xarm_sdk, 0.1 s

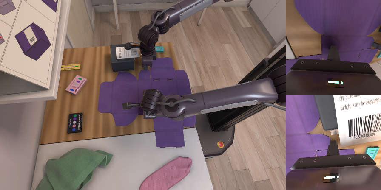R 463 -183 12, 0 -2 -100, -11 -99 2, 0. L 487 40 20, -3 -33 -94, -9 -94 33, 0. Base. Camera 568 316 668, -9 -46 -88, -99 13 4
right.set_servo_cartesian([463.2, -182.9, 12.1, 179.0, 0.1, -6.2])
right.set_gripper_position(0)
left.set_servo_cartesian([486.8, 40.1, 19.9, 160.4, -0.1, -5.5])
left.set_gripper_position(0)
base.move(0.0, 0.0, 0.0)

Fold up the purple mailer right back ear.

right.set_servo_cartesian([464.1, -172.4, 9.2, 180.0, 0.1, -5.7])
right.set_gripper_position(4)
left.set_servo_cartesian([486.4, 39.3, 11.9, 160.2, -0.1, -5.4])
base.move(0.0, 0.1, 0.0)
